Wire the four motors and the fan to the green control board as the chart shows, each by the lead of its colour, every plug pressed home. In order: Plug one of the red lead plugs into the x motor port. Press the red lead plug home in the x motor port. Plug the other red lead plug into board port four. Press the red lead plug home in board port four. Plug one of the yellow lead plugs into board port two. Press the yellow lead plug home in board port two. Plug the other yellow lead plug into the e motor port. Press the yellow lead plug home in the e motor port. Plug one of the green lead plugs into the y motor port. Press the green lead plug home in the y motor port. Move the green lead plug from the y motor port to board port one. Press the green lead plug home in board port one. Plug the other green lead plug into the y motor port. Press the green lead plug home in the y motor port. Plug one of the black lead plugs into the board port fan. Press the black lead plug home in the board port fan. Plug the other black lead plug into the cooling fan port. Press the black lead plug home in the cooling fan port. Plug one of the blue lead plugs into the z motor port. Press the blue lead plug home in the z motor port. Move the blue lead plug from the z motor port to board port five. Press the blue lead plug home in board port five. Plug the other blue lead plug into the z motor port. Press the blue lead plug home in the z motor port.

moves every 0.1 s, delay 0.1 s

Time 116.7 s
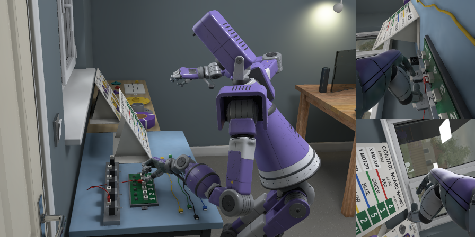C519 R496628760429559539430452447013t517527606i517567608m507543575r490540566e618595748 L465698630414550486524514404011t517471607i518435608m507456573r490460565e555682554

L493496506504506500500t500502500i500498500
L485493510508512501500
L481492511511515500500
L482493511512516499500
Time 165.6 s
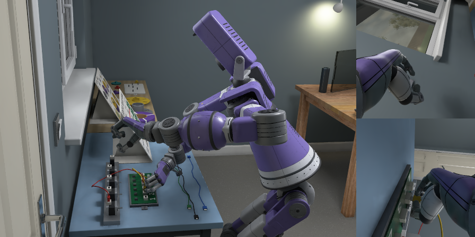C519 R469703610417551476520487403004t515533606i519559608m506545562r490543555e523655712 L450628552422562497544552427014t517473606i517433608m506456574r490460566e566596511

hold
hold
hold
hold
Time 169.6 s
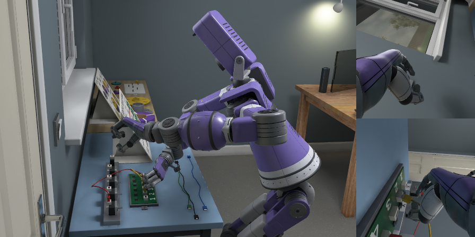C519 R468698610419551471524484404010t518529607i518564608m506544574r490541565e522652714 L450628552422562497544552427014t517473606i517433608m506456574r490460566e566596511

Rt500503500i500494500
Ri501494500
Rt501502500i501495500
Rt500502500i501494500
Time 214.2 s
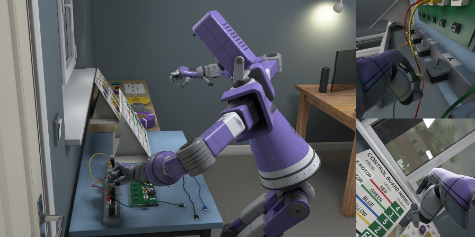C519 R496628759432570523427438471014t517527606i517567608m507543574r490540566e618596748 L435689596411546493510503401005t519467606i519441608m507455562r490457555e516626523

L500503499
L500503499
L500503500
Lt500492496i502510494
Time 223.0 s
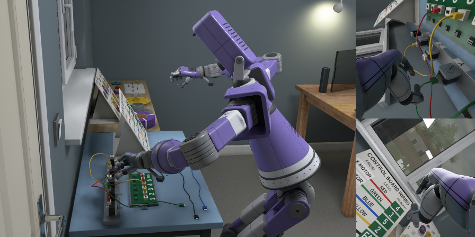C519 R496628759432570523427438471014t517527606i517567608m507543574r490540566e618596748 L441679597414550486516500401014t517473607i517433608m506457574r490460566e518620521

Lt499533512i499468509
Lt499525503
Lt498513499i501491499
Lt498506498
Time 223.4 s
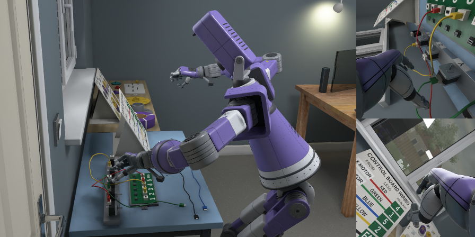C519 R496628759432570523427438471014t517527606i517567608m507543574r490540566e618596748 L441679596415550486516500401065t517507625i515397624m506457574r490460566e518620521

Li500499500
Lt500496501i500502501
Lt500489501i500507501
Lt500485501i500512501
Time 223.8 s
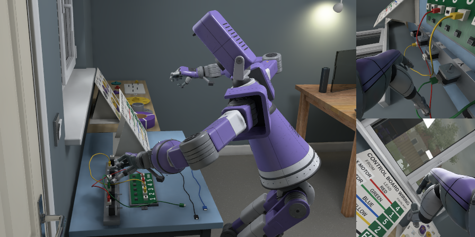C519 R496628759432570523427438471014t517527606i517567608m507543574r490540566e618596748 L441679596415550486516500401071t515512623i515395624m506457574r490460566e518620521

Li500511500
Li500507499
Li500508499
Lt500499498i500512500
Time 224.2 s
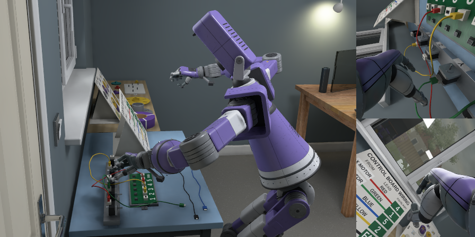C519 R496628759432570523427438471014t517527606i517567608m507543574r490540566e618596748 L441679597415550486516500401048t515495626i515410625m506457574r490460566e518620521

Lt500493500i500512500
Lt500488500i500512500
Lt500488500i500512500
Lt500490500i500512500
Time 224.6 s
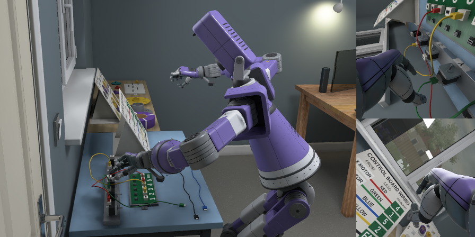C519 R496628759432570523427438471014t517527606i517567608m507543574r490540566e618596748 L441679597415550486516500401035t515490625i515423625m506457574r490460566e518620521

Lt500491500i500505500
Lt500491500i500505500
Lt500497500i500501500
Lt501493498i501512497m500500499r500500499
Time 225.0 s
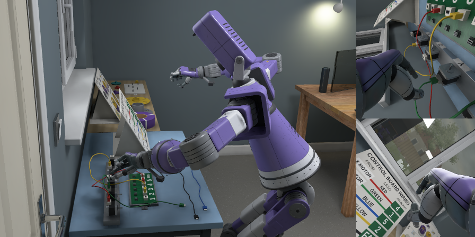C519 R496628759432570523427438471014t517527606i517567608m507543574r490540566e618596748 L441679597415550486516500401020t515479625i516433625m506457574r490460566e518620521

Lt500498500i500501500m500500501r500501500
Lt500496500i499499500m500500501r500501500
hold
Lt500490498i501509498m500500499r500499499
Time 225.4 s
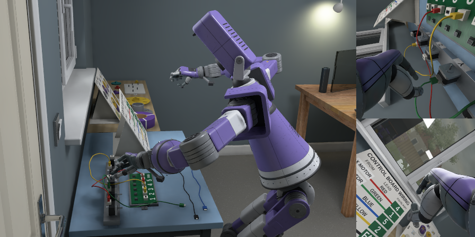C519 R496628759432570523427438471014t517527606i517567608m507543574r490540566e618596748 L441679597415550486516500401012t515473624i516437625m506457574r490460566e518620521

Lt500499500i500499500m500500499r500499500
Lt500493499i501506499m500500499r500499499
Lt500504501i499494501m500500501r500500501
hold
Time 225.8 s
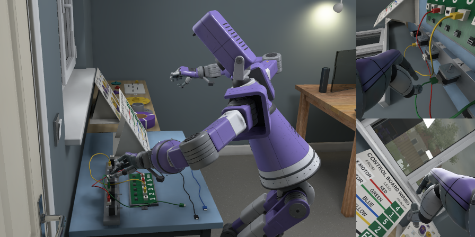C519 R496628759432570523427438471014t517527606i517567608m507543574r490540566e618596748 L441679597415550486516500401005t515468624i516439624m506457574r490459565e518620521

hold
hold
hold
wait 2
L498505500
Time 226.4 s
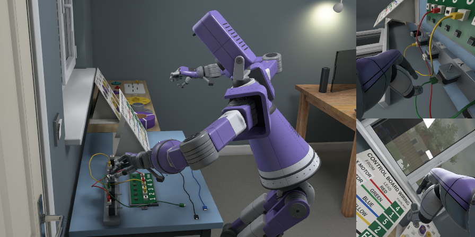C519 R496628759432570523427438471014t517527606i517567608m507543574r490540566e618596748 L441679597415550486516500401010t515471624i515436625m506457575r490460566e518620521

L497510500
L496513500e494504504
L496513500e494503504
L497512499e495504504
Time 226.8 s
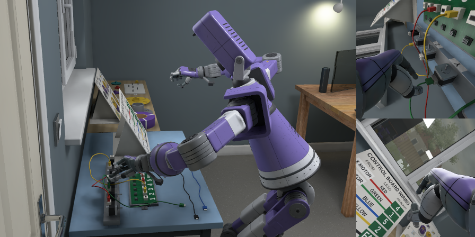C519 R496628759432570523427438471014t517527606i517567608m507543574r490540566e618596748 L440683597415550486516500401010t515471624i515436625m506457575r490460566e517621522

L497513499
L497514499
L497512500
L498508499
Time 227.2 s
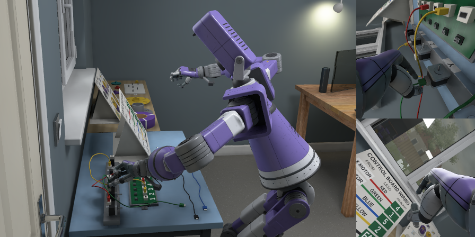C519 R496628759432570523427438471014t517527606i517567608m507543574r490540566e618596748 L439688596415550486516500401010t515471624i515436625m506457575r490460566e515623524

L499502500
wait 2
Lt500497500i500502500
Lt500495500i500504500
hold
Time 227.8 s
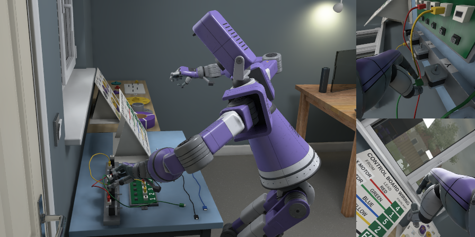C519 R496628759432570523427438471014t517527606i517567608m507543574r490540566e618596748 L438690596415550486516500401010t515471624i515436625m506457575r490460566e514624524

Lt499498500i500504500
Lt500501500i501504500
Lt500495499i500504499m500500499
Lt501484495i502513495m500500497r500500498
Lt503474490i504522490r500500497
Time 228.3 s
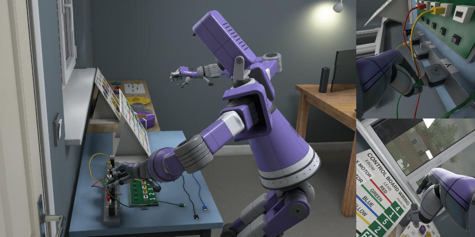C519 R496628759432570523427438471014t517527606i517567608m507543574r490540566e618596748 L439690596415550486516500401005t515468625i516440625m506457574r490460566e514624524

Lt503472488i505525488m500500497
Lt503472488m500500497r500500497
Lm500500497r500500497
Lm500500497
Lm500500497r500500497
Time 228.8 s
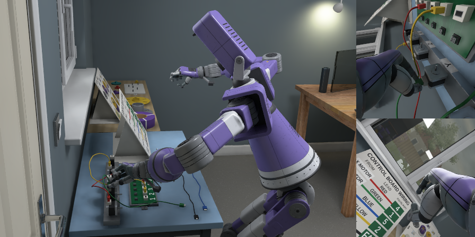C519 R496628759432570523427438471014t517527606i517567608m507543574r490540566e618596748 L438690596414550486516500401003t515466624i516441625m506456570r490460562e514624524

hold
Lm500500497r500499497
L500499500
L500497500m500500497r500499498
L500496500
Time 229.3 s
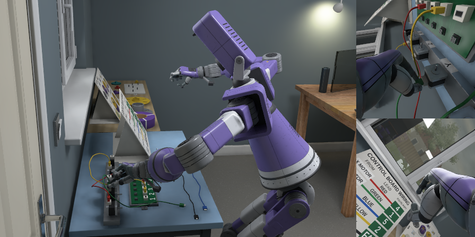C519 R496628759432570523427438471014t517527606i517567608m507543574r490540566e618596748 L438690596415550486516500401003t515466624i516441625m507456566r490459558e514624524

L500495500m500499498r499499499
L500493501
L500492501
L500490501
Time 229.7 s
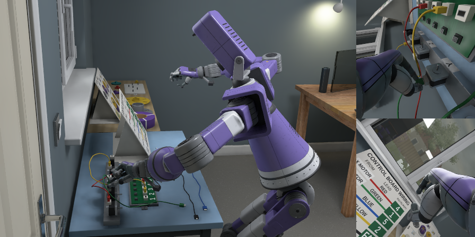C519 R496628759432570523427438471014t517527606i517567608m507543574r490540566e618596748 L438688596415550486516500401003t517466624i516441625m507455563r489458556e515623524

L501490500
L501489499
L501487499
L501491500
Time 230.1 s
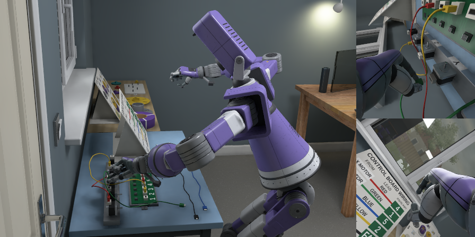C519 R496628759432570523427438471014t517527606i517567608m507543574r490540566e618596748 L438684596414550486516500401003t516466624i516441625m507455563r489458556e515621523

L500496500
hold
hold
L500496500t502475490i504523490m500500499r500499499
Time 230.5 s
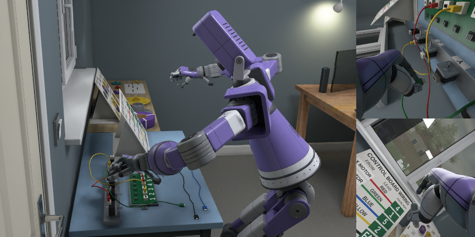C519 R496628759432570523427438471014t517527606i517567608m507543574r490540566e618596748 L438681596414550486516500401003t516466624i516441625m507455563r489458556e516620522

L500492500t502479492i504520492
L500493500t502481493i503517493
Lt503484495i500516494
Lt504485495i498515494
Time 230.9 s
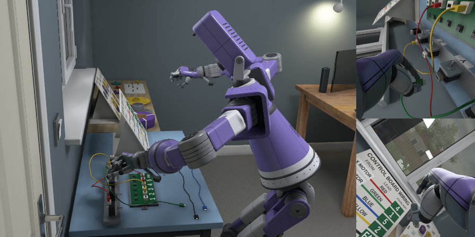C519 R496628759432570523427438471014t517527606i517567608m507543574r490540566e618596748 L439679596415550486516500401003t514465624i519441625m507455562r489457555e517619522

Lt504486496i499514495
Lt504486495i501513495
Lt503486496i502512496
L500499500t502487496
